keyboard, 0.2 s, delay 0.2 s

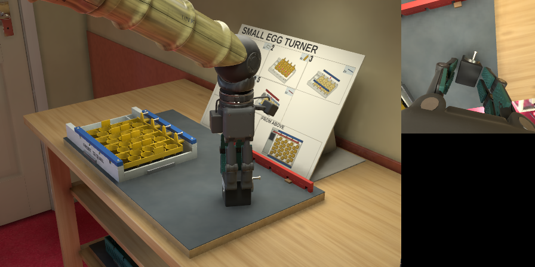R 57 490 918, -1 100 -1, 11 -1 -99, 55. Camera 573, -1 40 92, 100 2 0

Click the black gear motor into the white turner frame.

-
